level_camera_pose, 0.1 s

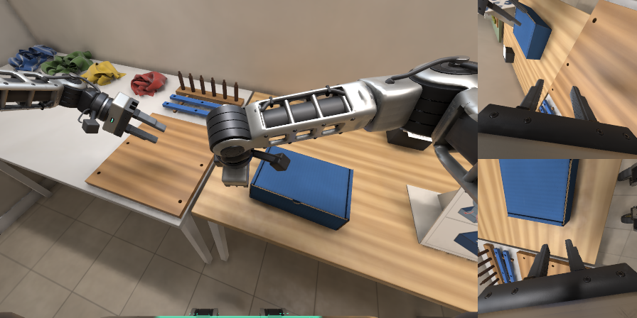R 8 393 271, 11 94 32, -7 32 -94, 30. L -232 384 394, 77 64 -1, -64 77 1, 50. Base. Head 0 52. Camera 541, 0 79 62, 100 0 0
R502598318511594532493532406030 L442596349577564499436577501050 B500500500 E500500

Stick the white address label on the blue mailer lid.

R513597323519592535489538408030
